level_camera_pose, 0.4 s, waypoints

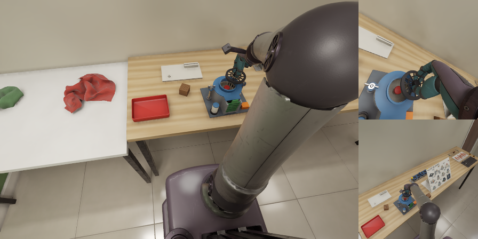R 250 498 539, 0 100 1, 15 -1 99, 12, tips 15 32 124, 23 60 125, 6 60 125, -10 43 56, -22 42 51. Base. Camera 646, 0 86 52, 100 0 0
R563624385500600501515499599012t500500500i500500500m500500500r500500500l500500500 B500500500

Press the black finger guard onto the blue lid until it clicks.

R556627380500600501511499599000t501508498i499496499m500496498
